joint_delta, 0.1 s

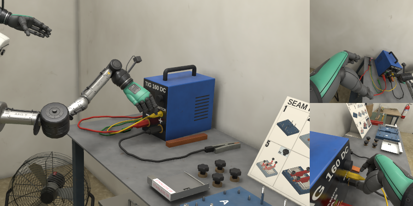R joints 102 26 -57 71 24 -100 112, 771 -242 130, 52 11 -85, 21 -98 1, 17, tips 13 25 124, 15 70 125, 6 44 67, -10 43 59, -21 40 54. L joints 121 75 -29 133 93 -91 115, 411 186 379, 49 -72 -49, -83 -56 -2, 96, tips 15 12 123, 21 -106 124, 4 -106 125, -13 -107 122, -28 -104 102. Torso joints 90. Base. Camera 142 -1715 663, 38 88 -30, 92 -39 4

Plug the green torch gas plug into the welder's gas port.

R509518515537509465489503t501498500i500501500m500500506r500497504l500500502 L499501500500500501500500 B500500500
